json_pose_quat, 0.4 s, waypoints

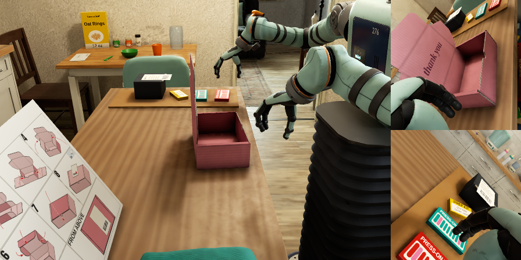R 409 -397 965, 0 0 -100, 99 -17 0, 66, tips 13 0 104, 18 79 105, 3 79 105. L 388 199 1009, 4 -4 -100, -68 74 -5, 44, tips 13 -11 104, 18 -68 105, 3 -68 105. Base. Camera 608 932 1363, -5 -90 -42, -100 6 -2
{"right": {"position": [0.409, -0.397, 0.965], "rotation": [0.001, -0.763, -0.646, -0.002], "gripper": 0.066, "thumb": [0.013, 0.000, 0.104], "index": [0.018, 0.079, 0.105], "middle": [0.003, 0.079, 0.105]}, "left": {"position": [0.388, 0.199, 1.009], "rotation": [0.010, -0.363, 0.931, -0.025], "gripper": 0.044, "thumb": [0.013, -0.011, 0.104], "index": [0.018, -0.068, 0.105], "middle": [0.003, -0.068, 0.105]}, "base": [0.000, 0.000, 0.000]}

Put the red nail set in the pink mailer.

{"right": {"position": [0.410, -0.409, 0.963], "rotation": [-0.001, -0.782, -0.624, 0.002], "gripper": 0.070, "thumb": [0.013, -0.002, 0.104], "index": [0.018, 0.081, 0.105], "middle": [0.003, 0.081, 0.105]}, "left": {"thumb": [0.012, -0.011, 0.104], "middle": [0.003, -0.067, 0.105]}}
